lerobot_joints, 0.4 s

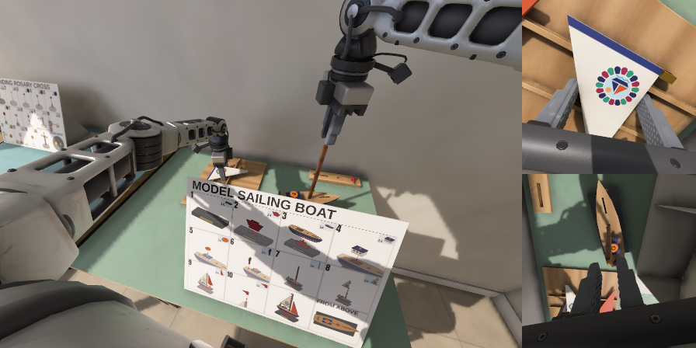R joints 109 7 -97 66 -70 93 -55, 497 -4 1133, 0 1 -100, -92 -39 0, 19. L joints 75 30 -99 34 -83 70 -65, 580 352 842, 0 0 -100, 94 35 0, 67. Torso joints 467. Base. Head 19 44. Camera 118 27 1345, 68 24 -69, 33 -94 0
{"right_j1.pos": 109.1, "right_j2.pos": 7.4, "right_j3.pos": -96.9, "right_j4.pos": 66.3, "right_j5.pos": -70.3, "right_j6.pos": 93.3, "right_j7.pos": -54.8, "right_grip.pos": 17, "left_j1.pos": 74.9, "left_j2.pos": 29.6, "left_j3.pos": -99.3, "left_j4.pos": 33.7, "left_j5.pos": -83.0, "left_j6.pos": 69.9, "left_j7.pos": -65.4, "left_grip.pos": 61, "t1.pos": 467.3, "forward.pos": 0.0, "left.pos": 0.0, "turn_left.pos": 0.0, "pan.pos": 19.2, "tilt.pos": 43.6}

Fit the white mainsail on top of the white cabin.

{"right_j1.pos": 109.5, "right_j2.pos": 7.3, "right_j3.pos": -96.6, "right_j4.pos": 65.9, "right_j5.pos": -70.0, "right_j6.pos": 93.9, "right_j7.pos": -54.9, "right_grip.pos": 17, "left_j1.pos": 74.9, "left_j2.pos": 29.6, "left_j3.pos": -99.3, "left_j4.pos": 33.8, "left_j5.pos": -83.0, "left_j6.pos": 69.9, "left_j7.pos": -65.4, "left_grip.pos": 52, "t1.pos": 467.3, "forward.pos": 0.0, "left.pos": 0.0, "turn_left.pos": 0.0, "pan.pos": 19.1, "tilt.pos": 43.6}
